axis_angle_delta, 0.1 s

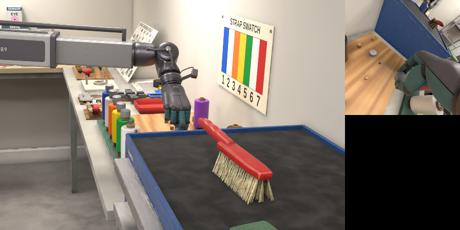R 737 -238 124, 0 -1 -100, 4 -100 1, 21, tips 15 25 122, 24 61 123, 6 62 123, -8 28 66, -17 31 57. Base. Camera 332 -1589 589, 26 92 -28, 96 -26 4

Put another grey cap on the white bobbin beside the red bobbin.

position: -4.5 0.3 3.0; rotation: -0.01 0.07 -1.00 7.5; gripper: 0.6; thumb: 0.2 2.0 -0.6; index: -0.2 -0.9 -0.3; middle: -0.1 -1.0 -0.4; ring: 0.0 0.0 -0.2; little: 0.1 0.0 0.1
